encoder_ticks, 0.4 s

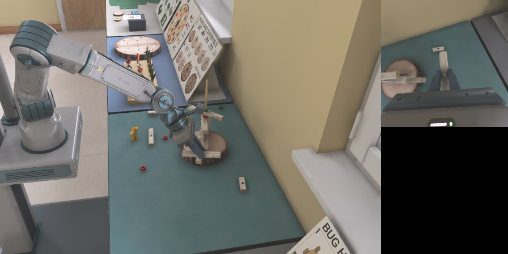R joints 72 36 56 110 -60 24 -145, 585 -259 169, 54 -14 -83, -23 -97 1, 18. Torso joints 409. Camera 384 -1111 910, 15 79 -59, 98 -18 2
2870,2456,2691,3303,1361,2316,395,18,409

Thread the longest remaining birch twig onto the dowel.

2805,2322,2715,3295,1449,2418,536,10,409
